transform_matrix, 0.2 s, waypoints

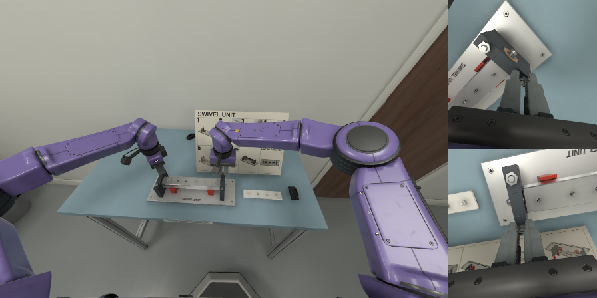R 506 9 962, 0 0 -100, 4 100 0, 12. L 517 276 962, 0 0 -100, 84 54 0, 12. Base. Camera 132 2 1481, 71 1 -71, 1 -100 0
right matrix: -0.999 0.044 0.001 0.506 0.044 0.999 -0.002 0.009 -0.001 -0.002 -1.000 0.962; gripper: 0.012
left matrix: -0.544 0.839 -0.001 0.517 0.839 0.544 0.000 0.276 0.001 -0.001 -1.000 0.962; gripper: 0.012
base: 0.000 0.000 0.000

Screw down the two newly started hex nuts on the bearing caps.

right matrix: -0.999 0.052 0.001 0.506 0.052 0.999 -0.002 0.009 -0.001 -0.002 -1.000 0.962; gripper: 0.000
left matrix: -0.537 0.843 -0.001 0.517 0.843 0.537 0.000 0.276 0.001 -0.001 -1.000 0.962; gripper: 0.000
base: 0.000 0.000 -0.001
